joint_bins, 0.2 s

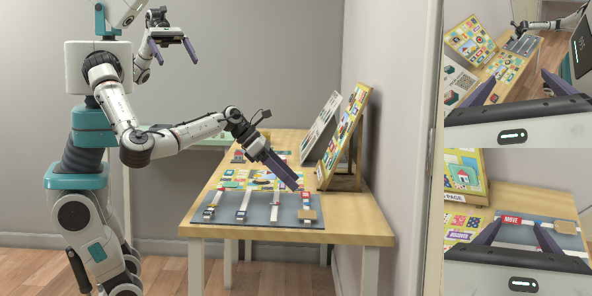R joints 21 48 -22 105 21 -70 47, 589 -408 863, 68 -22 -70, -31 -95 0, 90. L joints 66 65 -12 131 -58 88 2, 316 153 1198, 27 -71 -65, -94 -33 -2, 128. Torso joints 353. Base. Camera 110 -1852 1236, 18 97 -18, 98 -18 0

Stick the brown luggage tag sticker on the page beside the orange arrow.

113 148 141 120 144 153 120 179 128 128 128 128 128 128 128 255 128 128 128 128
